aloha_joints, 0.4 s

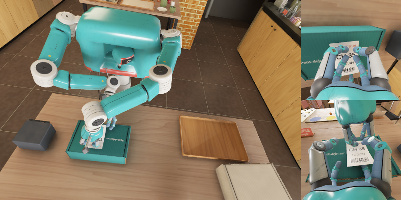R joints 78 17 -93 110 7 -105 -110, 470 -2 978, 93 -1 -36, -28 -66 -70, 80, tips 0 -46 123, 46 0 123, 0 47 124, -46 0 123. L joints 91 13 -82 51 -78 73 10, 542 -33 958, 0 -19 -98, 73 -67 13, 20, tips 0 17 123, 16 0 123, 0 -17 123, -17 0 123. Torso joints 478. Base. Camera 857 166 1636, -66 5 -75, -8 99 13
[1.586, 0.228, -1.429, 0.884, -1.369, 1.279, 0.171, 0.16, 0.000, 0.017, 0.123, 0.016, 0.000, 0.123, 0.000, -0.017, 0.123, -0.017, 0.000, 0.123, 1.361, 0.289, -1.619, 1.919, 0.129, -1.834, -1.916, 0.64, 0.000, -0.046, 0.123, 0.046, 0.000, 0.123, 0.000, 0.047, 0.124, -0.046, 0.000, 0.123, 0.478, 0.000, 0.000, 0.000]

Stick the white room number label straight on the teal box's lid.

[1.559, 0.213, -1.441, 0.868, -1.382, 1.254, 0.161, 0.16, 0.000, 0.017, 0.123, 0.017, 0.000, 0.123, 0.000, -0.017, 0.123, -0.017, 0.000, 0.123, 1.360, 0.288, -1.619, 1.917, 0.129, -1.831, -1.915, 0.63, 0.000, -0.046, 0.123, 0.046, 0.000, 0.123, 0.000, 0.046, 0.123, -0.046, 0.000, 0.123, 0.478, 0.000, 0.000, 0.000]
